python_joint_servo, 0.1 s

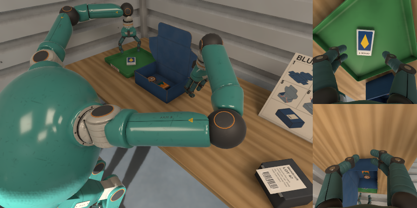R joints 119 90 -62 108 110 -89 -125, 509 -245 936, 14 22 -97, -99 9 -12, 26, tips 0 -22 146, 12 21 147, -12 21 146. L joints 139 77 -102 78 -70 89 -9, 599 336 887, 0 0 -100, 81 -59 0, 84, tips 0 51 146, 12 -50 147, -12 -50 146. Torso joints 305. Base. Camera -54 -616 1424, 51 56 -65, 74 -68 0
right.servo_j([2.081, 1.564, -1.087, 1.893, 1.923, -1.549, -2.182])
right.gripper.move(0.026)
right.move_thumb(0.000, -0.022, 0.146)
right.move_index(0.012, 0.021, 0.147)
right.move_middle(-0.012, 0.021, 0.146)
left.servo_j([2.418, 1.348, -1.772, 1.360, -1.214, 1.549, -0.159])
left.gripper.move(0.084)
left.move_thumb(0.000, 0.051, 0.146)
left.move_index(0.012, -0.050, 0.147)
left.move_middle(-0.012, -0.050, 0.146)
torso.move(0.305)
base.move(0.000, 0.000, 0.000)

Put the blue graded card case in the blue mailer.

right.servo_j([2.081, 1.562, -1.088, 1.892, 1.923, -1.549, -2.181])
right.gripper.move(0.025)
left.servo_j([2.361, 1.351, -1.774, 1.397, -1.232, 1.483, -0.146])
left.gripper.move(0.086)
left.move_thumb(0.000, 0.052, 0.146)
left.move_index(0.012, -0.051, 0.147)
left.move_middle(-0.012, -0.051, 0.147)
